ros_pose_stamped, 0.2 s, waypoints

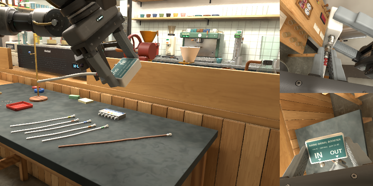R 489 -137 294, 51 -30 -81, -85 0 -53, 69. L 480 -93 278, -53 -78 -34, -55 0 84, 11. Camera 130 -407 352, 82 52 -23, 54 -84 4
right_pose: {position: {x: 0.4893, y: -0.1369, z: 0.2944}, orientation: {x: -0.642, y: 0.701, z: -0.296, w: 0.091}}
right_gripper: {position: 0.0692}
left_pose: {position: {x: 0.4804, y: -0.0928, z: 0.2782}, orientation: {x: 0.706, y: -0.416, z: -0.036, w: 0.572}}
left_gripper: {position: 0.0106}

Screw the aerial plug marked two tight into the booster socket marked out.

right_pose: {position: {x: 0.4893, y: -0.1355, z: 0.2947}, orientation: {x: -0.642, y: 0.701, z: -0.297, w: 0.090}}
right_gripper: {position: 0.0596}
left_pose: {position: {x: 0.4803, y: -0.0934, z: 0.2783}, orientation: {x: 0.698, y: -0.531, z: 0.119, w: 0.466}}
left_gripper: {position: 0.0000}
